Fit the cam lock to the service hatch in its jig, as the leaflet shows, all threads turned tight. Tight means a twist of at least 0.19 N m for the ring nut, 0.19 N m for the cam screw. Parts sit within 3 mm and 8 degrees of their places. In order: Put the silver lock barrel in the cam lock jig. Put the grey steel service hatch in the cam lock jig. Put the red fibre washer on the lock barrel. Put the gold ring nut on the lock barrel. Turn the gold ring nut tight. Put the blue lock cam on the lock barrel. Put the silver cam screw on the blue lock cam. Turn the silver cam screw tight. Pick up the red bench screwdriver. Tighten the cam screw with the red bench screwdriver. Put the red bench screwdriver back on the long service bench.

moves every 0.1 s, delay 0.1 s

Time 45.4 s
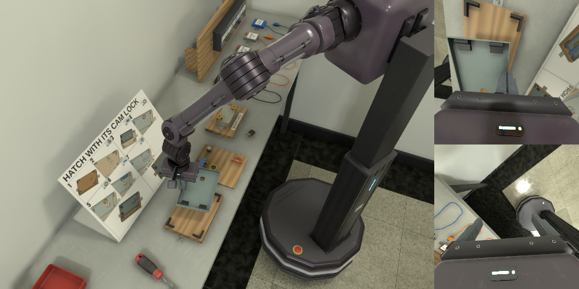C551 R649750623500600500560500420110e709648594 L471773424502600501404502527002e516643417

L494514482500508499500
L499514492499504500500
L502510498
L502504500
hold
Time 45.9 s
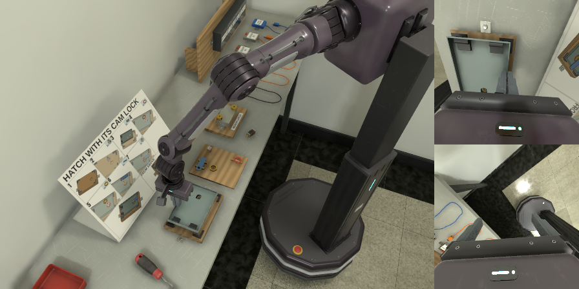C551 R649750623500600500560500420110e709648594 L467781415502600500408502539002e511648422

hold
hold
hold
hold
L502498501
hold
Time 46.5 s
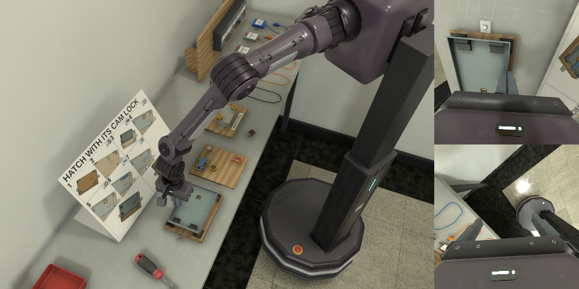C551 R649750623500600500560500420110e709648594 L467781415502600500408502538002e511649423

hold
L502498500500501499500
hold
hold
hold
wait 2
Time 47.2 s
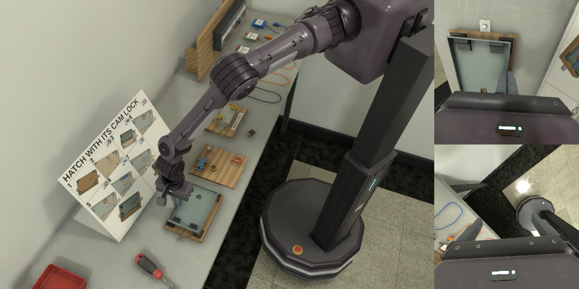C551 R649750623500600500560500420110e709648594 L467781416502600500408502539002e511649423

L502498500499500500500
L503498500499499500500
L503499500
L502501500
L501503500
L501503500
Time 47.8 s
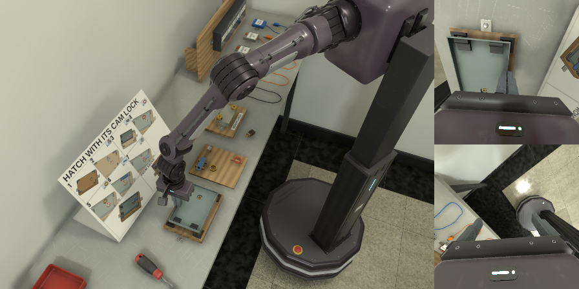C551 R649750623500600500560500420110e709648594 L468782416502600500408502538002e510649423

L502502499
L502502499
L502503500
L502503500
L501502500
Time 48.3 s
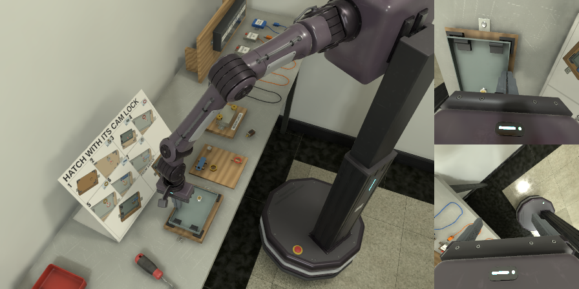C551 R649750623500600500560500420110e709648594 L468785416502600500408502538002e509651425

L501502499
L502501499
hold
hold
L501500500500500500536
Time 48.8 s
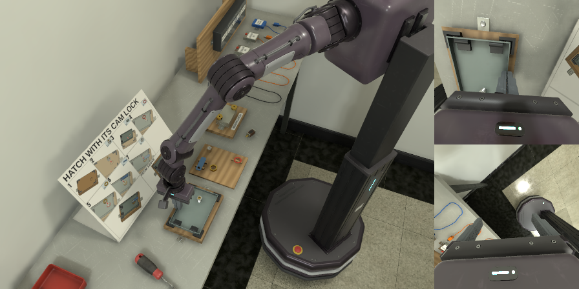C551 R649750623500600500560500420110e709648594 L468786416502600500408502538002e509652426

hold
hold
hold
hold
hold
